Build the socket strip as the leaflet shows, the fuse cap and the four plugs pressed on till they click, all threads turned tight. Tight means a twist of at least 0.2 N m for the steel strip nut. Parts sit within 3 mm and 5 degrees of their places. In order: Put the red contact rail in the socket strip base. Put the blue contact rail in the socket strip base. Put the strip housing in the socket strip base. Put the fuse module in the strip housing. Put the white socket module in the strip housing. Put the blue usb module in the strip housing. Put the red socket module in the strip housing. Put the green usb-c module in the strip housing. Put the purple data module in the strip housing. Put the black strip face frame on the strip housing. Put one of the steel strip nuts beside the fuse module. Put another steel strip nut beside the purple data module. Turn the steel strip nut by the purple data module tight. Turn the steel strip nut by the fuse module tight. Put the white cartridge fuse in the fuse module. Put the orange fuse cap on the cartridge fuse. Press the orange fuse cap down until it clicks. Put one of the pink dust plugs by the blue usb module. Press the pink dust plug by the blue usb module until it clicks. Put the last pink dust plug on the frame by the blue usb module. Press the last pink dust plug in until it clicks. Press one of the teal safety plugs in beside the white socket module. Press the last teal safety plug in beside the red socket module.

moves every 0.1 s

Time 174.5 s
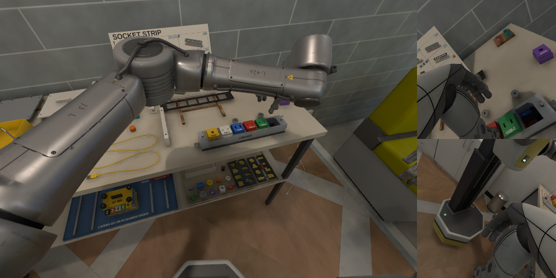C548 R635602313499600499410499457052t513517634i525585635m506585635r489543571e648520248 L549591375499600500530501404052t513484634i526416636m507415636r489456568e469541331

R484499534501518500500 L499459499r500501503e504464495
R484499534501518500500 L499458499t500499500e505468494
R484498534501518500500 L499462498e505475494
R484499534501518500500 L498470499e505476494
R483499535501518500500 L498480499e505479494
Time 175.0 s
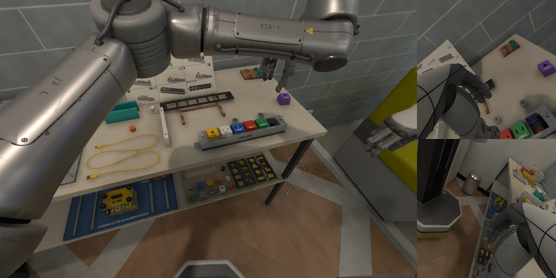C548 R626602333499600499401499489052t513517634i525585635m506585635r489543571e650530256 L549571375499600500530500404051t513483634i525416636m507415636r489457571e469524328

R483499535501518500500 L499491499e505490496
R484499534501518499500
R484498535502518499500
R484498534502517500500
R484499534501517500500
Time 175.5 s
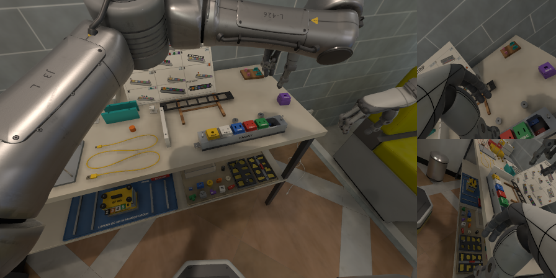C548 R618602352499600499403499523052t513517634i525585635m506585635r489543571e650537265 L549569375499600500530500404051t513483634i525416636m507415636r489457571e469521327

R484499534501518499500
R484499534501518499500
R484498534501518500500e494508521
R484498535502518500500
R483499535502518499500
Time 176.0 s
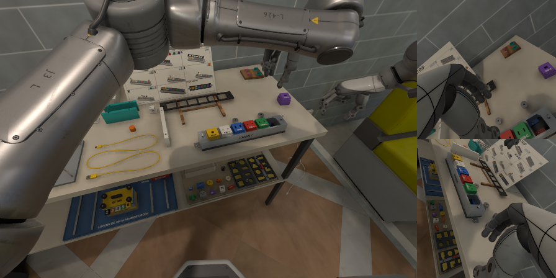C549 R609601372499600499416499554052t513517634i525585635m506585635r489543571e647542275 L550569375499600500530500404051t513483634i525416636m507415636r489457571e470520327

R484499534501518499500
R484499534501518499500
R484499534502518499500
R484499534502518499500
R484498534501518499500
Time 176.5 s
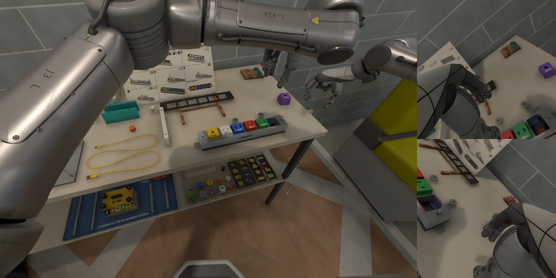C549 R601602391499600499439500579052t513517634i525585635m506585635r489543571e641548288 L550569374499600500530500404051t513483634i525416636m507415636r489457571e470520327

R484498534501518499500
R483499534501517499500
R484499534501517499500
R484499534501518499500
R484500534501518499500e473508531
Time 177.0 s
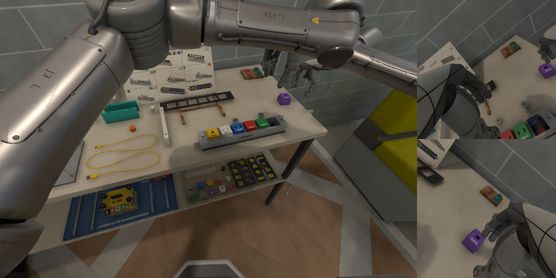C549 R592602411499600499469501595052t513517634i525585635m506585635r489543571e631553304 L550569374499600500530500404051t513483634i525416636m507415636r489457571e470520327

R485501533501517498500e471506530
R487505528502515498500
R492513515502508499500
R498514504
R500508499
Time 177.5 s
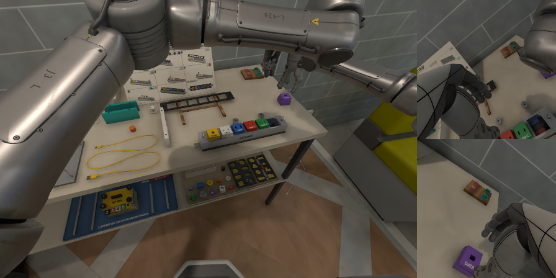C549 R588607422499600500488500599052t513517634i525585635m506585635r489543571e621557313 L550569374499600500530500404051t513483634i525416636m507415636r489457571e470521327

R500501498
R499499498500501499500
hold
hold
R499507499
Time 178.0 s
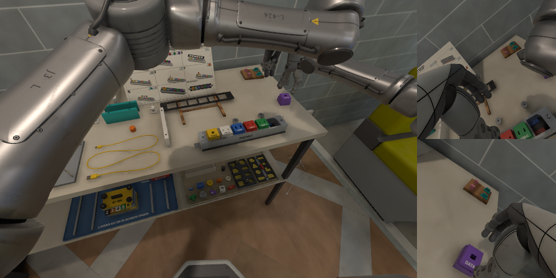C549 R588607422500600500489500599052t513517634i525585635m506585635r489543571e621557313 L550569374499600500530500404051t513483634i525416636m507415636r489457571e470521327

R499514499500499500500
R499518498
R499517498
R498516499
R498512499
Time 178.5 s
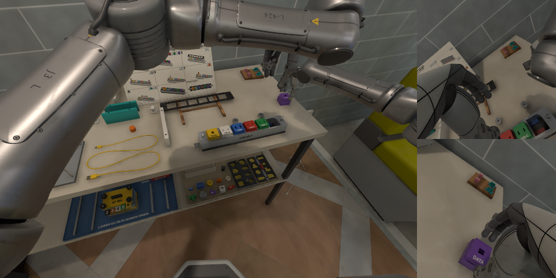C549 R587617422500600500488500599052t513517634i525585635m506585635r489543571e620562313 L550569374499600500530500404051t513483634i525416636m507415636r489457571e470521327

R499506498
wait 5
R499498499
hold
R499498499
hold
hold
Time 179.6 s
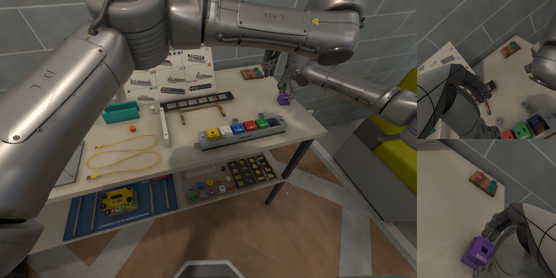C549 R587619422500600500488500599052t513517634i525585635m506585635r489543571e620563313 L550569374499600500530500404051t513483634i525416636m507415636r489457571e470521327

Rt501503500i500497500m500496500
Rt501505500i500495500m500495500
Rm500495500
Rt501504500i500496500m500495500
Ri500496500m500495500
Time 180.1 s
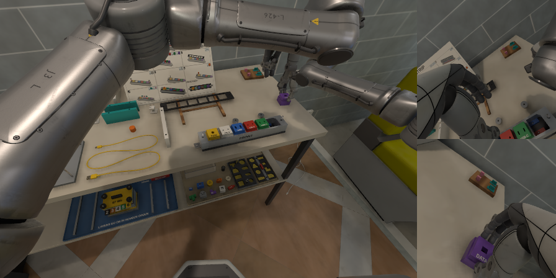C549 R587619422500600500488500599040t514522634i525579635m506578635r489543571e620563313 L550569374499600500530500404051t513483634i525416636m507415636r489457571e470521327

Rt500503500i500496500m500495500
Rt500503500i500496500m500495500
Rt500499500i500496500m501500500
Rt501509498m500496498r500500499
Rt502521495i499492498m500491496r500500497
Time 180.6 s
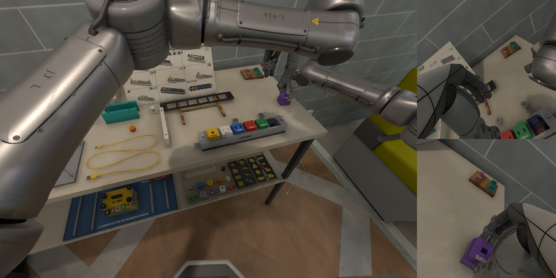C549 R587619422500600500488500599037t514522634i526575636m507576635r489543571e620563313 L550569374499600500530500404051t513483634i525416636m507415636r489457571e470521327

Rt503530492i498488497m499487495
Rt502528492r500500497
R499492499t502528492i499486496m499485495r500500497 L493499498500501500500
R499482499t502527492r500500497 L482500497500502500500
R498472498t502527492r500500497 L467500497500503500500
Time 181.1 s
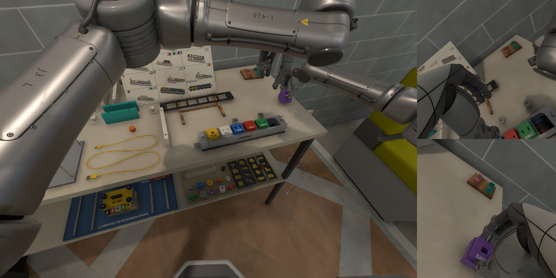C549 R587616422500600500488500599034t514524634i526575635m506575635r489543566e620562313 L546570374499600500528501404051t513483634i525416636m507415636r489457571e465520328

R497465498t502528492m500486495r500501497e500482502 L453501496499504500500
R496462496t502528492r500501497 L446501496499505500500
R495461492t502528492 L444502495500506500500e442502505
R489469481500498500500t502528492r500501498 L444503495500506500500e441500500
R482482466500496500500t502528492 L444502495499506500500
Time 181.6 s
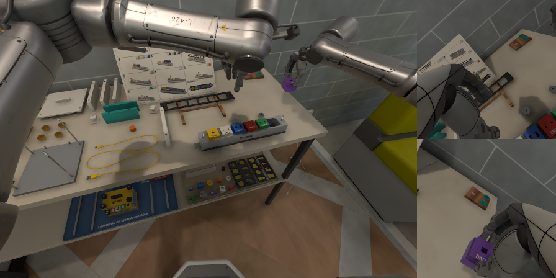C549 R584596416500600500486500599034t514524634i526574635m507575635r489545561e624552311 L516571372499600501517501401051t513483634i525416636m507415636r489457571e435520331

R476492456500495500500t502528492r500501499 L444502495499505500500
R473498453500495500500t502528492r499502499 L444502496499505500500
R472500453499495500500t503528492 L444502496499506501500
R472500453499495501500t503528492e512496485 L444502496499506501500e445504481
R473500453499495501500t503528492e511495486 L444503496499505500500e446504477
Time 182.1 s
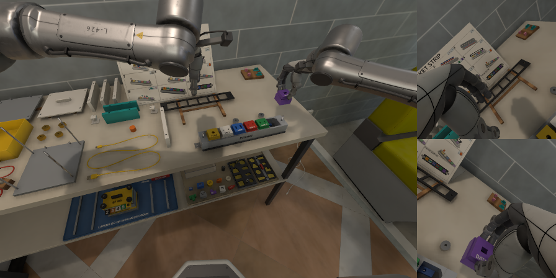C549 R570595392500600501478499597034t514524634i526574635m507575635r488547560e634550300 L486573370499600500506500400051t513483634i525416636m507415636r489457571e403523324

R473501453499495500500t503528492 L445502495500505500500e448505473
R477508461499495500500t503528492 L444502495500506500500e450506469
R485518475t503528492 L444502496499506500500e452505466
R492523488t503528492 L445502497499505500500e456505464
R497523495t503528492 L445503496500505500500e460504461
